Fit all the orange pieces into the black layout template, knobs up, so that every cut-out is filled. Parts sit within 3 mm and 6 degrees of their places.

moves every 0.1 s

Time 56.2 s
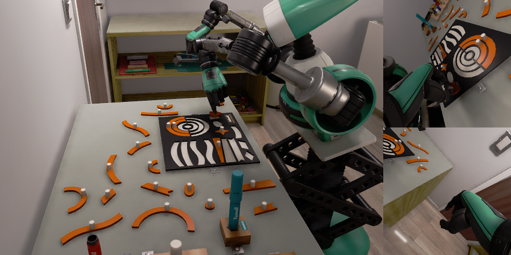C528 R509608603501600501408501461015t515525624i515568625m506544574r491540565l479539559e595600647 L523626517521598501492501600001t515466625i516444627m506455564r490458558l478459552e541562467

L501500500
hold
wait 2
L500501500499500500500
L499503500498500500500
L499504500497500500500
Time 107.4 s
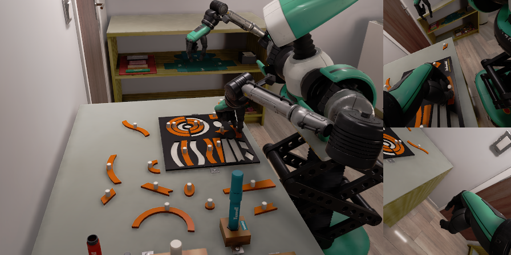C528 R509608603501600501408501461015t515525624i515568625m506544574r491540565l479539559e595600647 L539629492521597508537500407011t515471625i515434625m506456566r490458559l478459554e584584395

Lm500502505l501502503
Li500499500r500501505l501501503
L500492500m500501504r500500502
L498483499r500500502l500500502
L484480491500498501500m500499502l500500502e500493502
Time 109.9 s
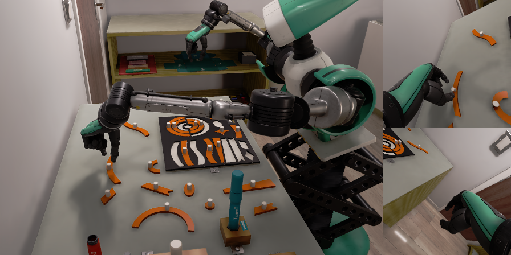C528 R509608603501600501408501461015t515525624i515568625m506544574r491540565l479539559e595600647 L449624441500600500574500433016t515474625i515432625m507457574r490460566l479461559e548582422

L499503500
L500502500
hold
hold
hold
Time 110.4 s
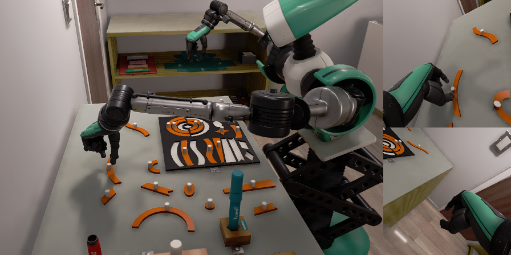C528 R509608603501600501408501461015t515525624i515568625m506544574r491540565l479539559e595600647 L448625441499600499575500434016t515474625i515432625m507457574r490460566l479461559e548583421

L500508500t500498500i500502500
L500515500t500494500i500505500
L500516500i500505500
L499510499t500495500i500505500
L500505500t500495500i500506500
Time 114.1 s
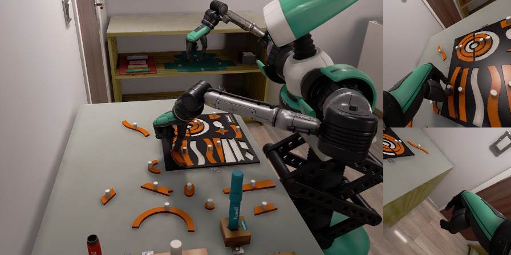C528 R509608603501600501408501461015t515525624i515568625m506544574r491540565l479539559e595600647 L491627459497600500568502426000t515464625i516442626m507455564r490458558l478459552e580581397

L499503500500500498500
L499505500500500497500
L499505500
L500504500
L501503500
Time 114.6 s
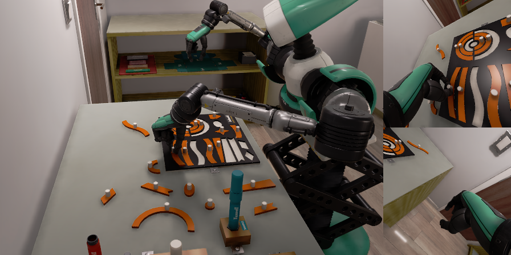C528 R509608603501600501408501461015t515525624i515568625m506544574r491540565l479539559e595600647 L491629459500600500568500426000t515464625i516442626m507455564r490458558l478459552e578581398

L501503500
L500502500
L500501500
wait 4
L500501500
hold
hold
L500500500
hold
hold
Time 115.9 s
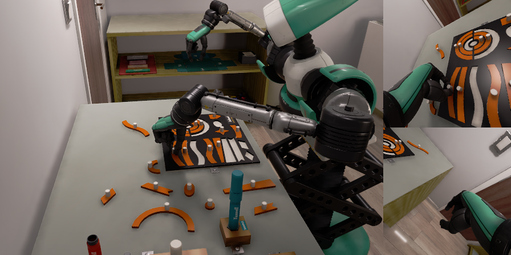C528 R509608603501600501408501461015t515525624i515568625m506544574r491540565l479539559e595600647 L491630459500600500568500426000t515464625i516442626m507455564r490458558l478459552e578582398

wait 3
L500499500t501495499i501505499
L500498500t500499500i500501500
Lt500501500i500499500
Lt500501500i500499500
Lt500502500i500498500
Lt500502500i499497500
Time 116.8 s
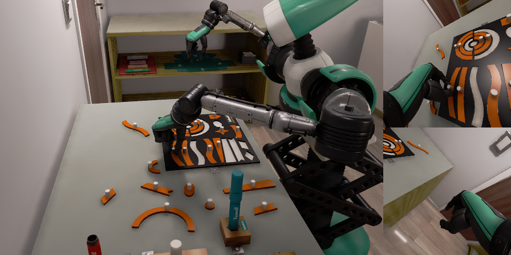C528 R509608603501600501408501461015t515525624i515568625m506544574r491540565l479539559e595600647 L491629459500600500568500426004t515466625i516440626m507455564r490458558l478459552e578582398

Lt500507499i499493499m500500502r500500502l500500502
Lt500508499i499492499l501502503
Lm500502505r500503504l501503503
Li500497500m499501504r500503504l501502503
Lr500502503l500500502
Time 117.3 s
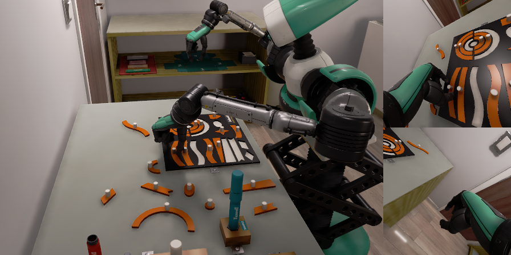C528 R509608603501600501408501461015t515525624i515568625m506544574r491540565l479539559e595600647 L491629459500600500568500426015t515474624i515432625m507457569r490461562l479462556e578582398

L500492499m500500502r500500502l500500502
L499483498m500500502
L487479487500501500500m500500502r500499501l500500502
L474482475500503500500m500500502r500499501
L467491467500505500500m500500502r500499501
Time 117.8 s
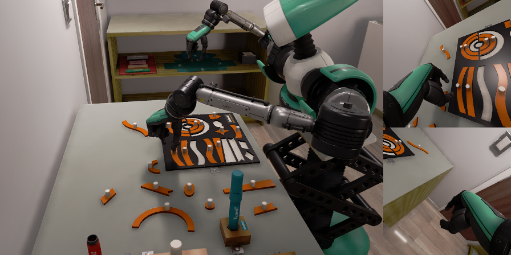C528 R509608603500600501408501461015t515525624i515568625m506544574r491540565l479539559e595600647 L486623454500600500567500425016t515475624i515431625m506457572r490460565l478462559e576581399

L468499469499505501500m500500502r500499502l500499501
L476505477499504501500m500500502e485500508
L486507486
L494507493
L498505497
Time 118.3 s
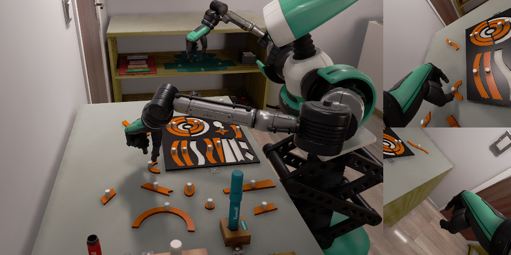C528 R509608603501600501408501461015t515525624i515568625m506544574r491540565l479539559e595600647 L475624443499600500562500422016t515475624i515431625m506457574r490459566l478461560e569581402

hold
L500501500
hold
L501501500
hold
hold
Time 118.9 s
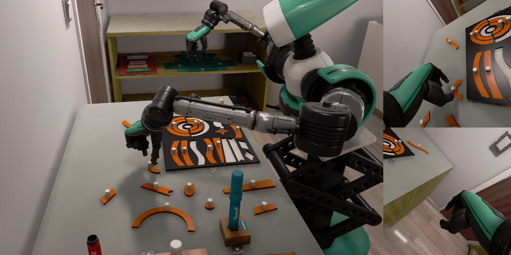C528 R509608603501600501408501461015t515525624i515568625m506544574r491540565l479539559e595600647 L475625443499600500562500422016t515475624i515431625m506457574r490459566l478461560e569582402

hold
L500506500t500496500i500504500
L500513500
L501515500t500496500i500505500
L501511500t500496500i500505500
Li500505500
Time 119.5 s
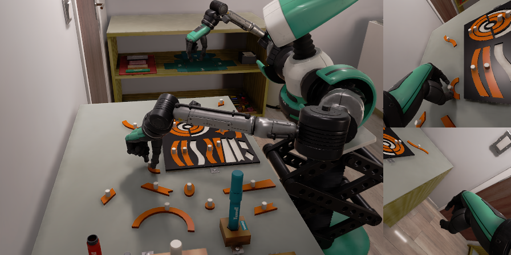C528 R509608602501600501408501461015t515525624i515568625m506544574r491540565l479539559e595600647 L476630443499600499562500422008t515470624i515437625m506457574r490459566l478461560e570584402

Lt500497500i500505500
Lt500497500i500505500
Lt500497500i501505500
Lt500496500i501506500
Lt500499500i500502499
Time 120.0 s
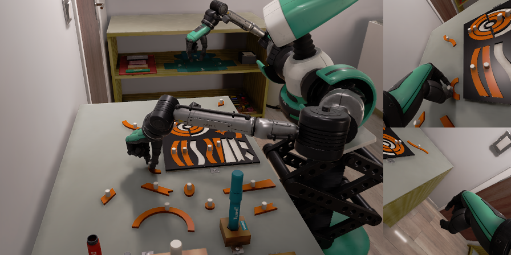C528 R509608603501600501408501461015t515525624i515568625m506544574r491540565l479539559e595600647 L476631443499600499562500422002t515467624i516443626m506457574r490459566l478461560e570584402

L500500500t501495499i501506498m500500499r500500498l501500499
Lt501493498i501507497m500500497r500500497l501500497
Lt501492498i501508498
Lm500500497r500500497l501500497
Lm500500497r500500497
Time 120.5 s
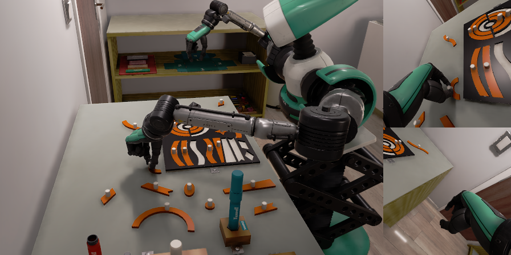C528 R509608603501600501408501461015t515525624i515568625m506544574r491540565l479539559e595600647 L475631443499600499562500422000t515466624i516444626m506457571r490459563l479461557e569584402

Lm500500497l500500498
Lm500500497r500500497l500500498
L500495500
L500485501m500500497r499499498l500499498
L503476509500501500500
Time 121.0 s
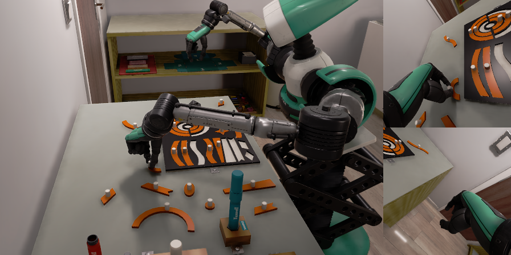C528 R509608602501600501408501461015t515525624i515568625m506544574r491540565l479539559e595600647 L475628443499600500562500422001t515466624i516444626m507456567r490459559l479460554e569583402

L508472524500502500500e500487503
L513476541500503500500m500499499r500499498l500499499e499486504
L517485552500504500500e497487506
L519495557500504499500e494490507
L519499558500504500500e492491508
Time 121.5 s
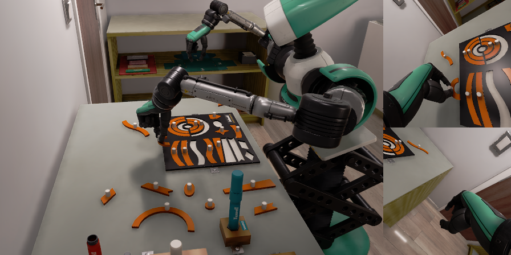C528 R509608603501600501408501461015t515525624i515568625m506544574r491540565l479539559e595600647 L482619463499600499558500419001t515466624i516444626m507456565r490458557l478459552e568577404

L519499558500504500500e490491510
L520499559500504500500e488488513
L520501557500504500500e486489515
L518503554500503500500e484490517
L515510544501503500500e486495514
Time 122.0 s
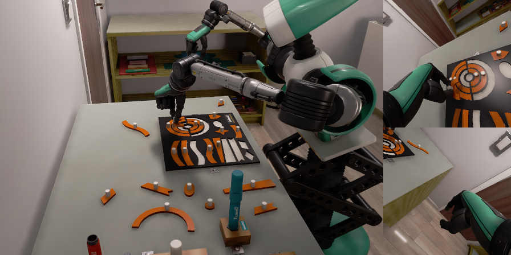C528 R509608603501600501408501461015t515525624i515568625m506544574r491540565l479539559e595600647 L491620492499600499553499415001t515466624i516444626m507455565r490458557l478459552e561572411

L509515529e490496511
L505518513e493502506
L501514504
L501507501
L501504500
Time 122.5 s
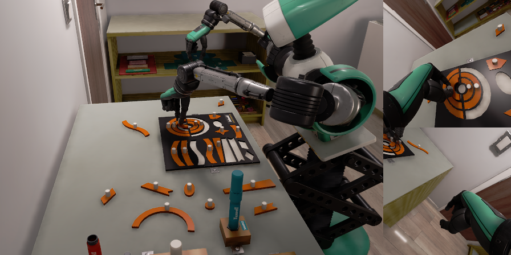C528 R509608602501600501408501461015t515525624i515568625m506544574r491540565l479539559e595600647 L493626500499600499551500414001t515466624i516444626m507455565r490458557l478459552e558572414

hold
hold
hold
hold
hold
L500500499501501500500
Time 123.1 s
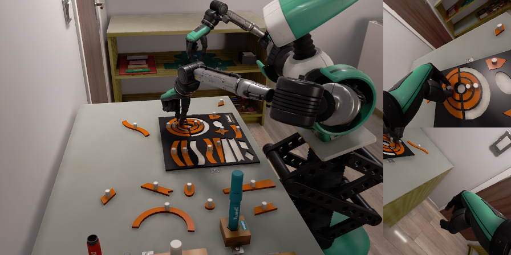C528 R509608603501600501408501461015t515525624i515568625m506544574r491540565l479539559e595600647 L493627500499600500551500414001t515466624i516444626m507455565r490458557l478459552e558572414

L499501499502501501500
L499503499503501501500
L500503499
L501504499
L501504500
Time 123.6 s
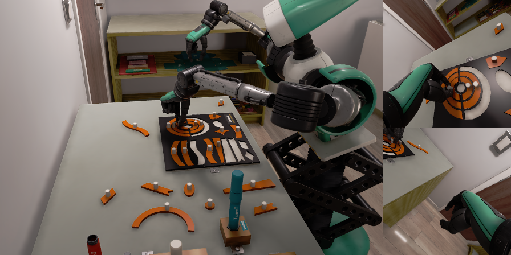C528 R509608603501600501408501461015t515525624i515568625m506544574r491540565l479539559e595600647 L493629500498600503550503414001t515466624i516444626m507455565r490458557l478459552e559574413

L500504501
L500502500
L500501500
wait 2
L500499500t500496499i500504499
L500498500t500501500i500501500
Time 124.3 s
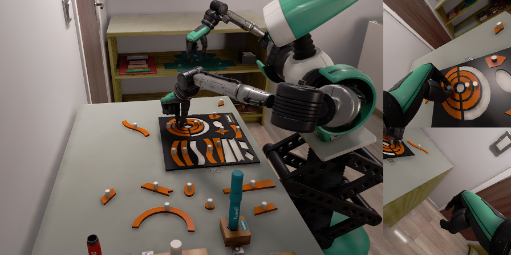C528 R509608603501600501408501461015t515525624i515568625m506544574r491540565l479539559e595600647 L493629500498600502550503414002t515466625i516444626m507455565r490458557l478459552e558575413

Li500499500
Lt500502500i500499500
Lt500502500i500498500
Lt500503500i499497500
Lt500507500i499490499m500501503r500501502l500501502
